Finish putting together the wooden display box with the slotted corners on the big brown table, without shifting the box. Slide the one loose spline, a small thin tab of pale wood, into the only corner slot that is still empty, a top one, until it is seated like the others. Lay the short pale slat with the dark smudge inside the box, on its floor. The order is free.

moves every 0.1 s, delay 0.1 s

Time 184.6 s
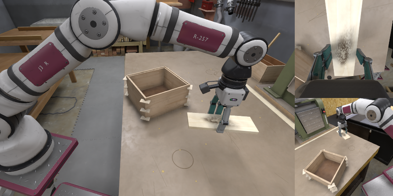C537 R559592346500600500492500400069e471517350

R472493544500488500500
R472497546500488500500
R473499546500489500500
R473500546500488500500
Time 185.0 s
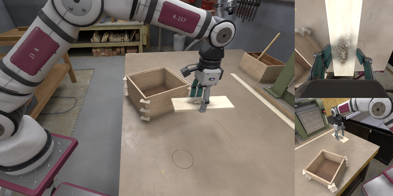C537 R546589368500600500511500401069e462509358

R472501547500488501500
R473501546500488501500
R473501546500488500500
R473500546500489500500
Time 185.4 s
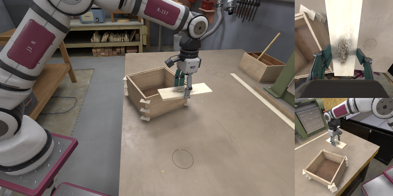C537 R534589388500600500530500405069e455506365

R473501546500489500500
R473502546500490500500
R473502547500492500500
R473504547500495500500
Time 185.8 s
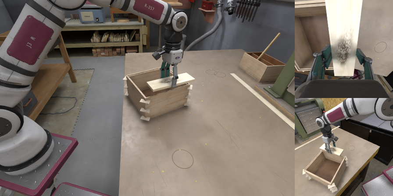C537 R524589405500600500543500410069e449505372

R474507544
R478511538500499500500
R482514531
R489514520
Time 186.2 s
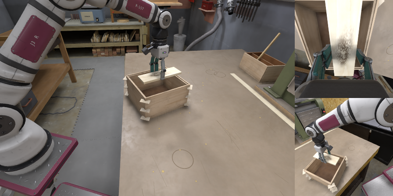C537 R513594424500600499546499411069e446508380

R495512510
hold
R500503502
hold
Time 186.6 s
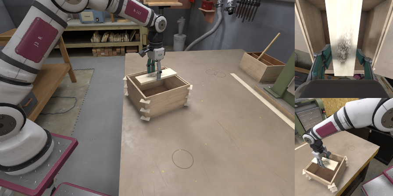C537 R511597427500600500546500411069e446509381

hold
R500500501
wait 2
R500501502
R500502502
R501506501
R501512501500501500500
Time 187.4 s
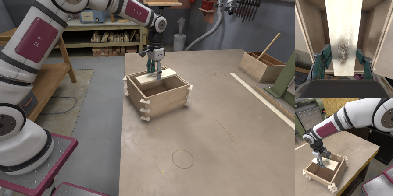C537 R511598426500600500546500411069e446509382

R501521501
R501527501
R500532501
R500535501
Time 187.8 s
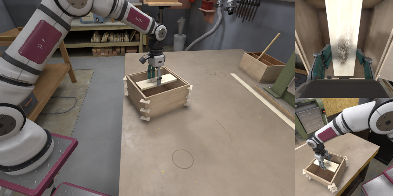C537 R512609426500600500545500411069e449512384

R500536502
R500536502
R500534501
R500530501
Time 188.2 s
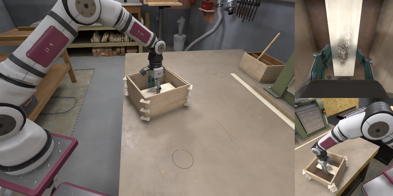C537 R512626426500600500545500411069e452519387

R500523501
R500516502
R500510502
R500508502
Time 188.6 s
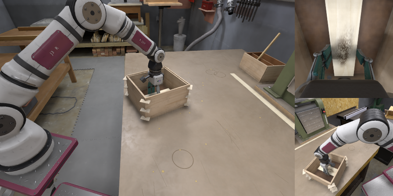C537 R512632426500600500545500411069e454522389

hold
hold
R500503501500500500510
R500503501500500500509
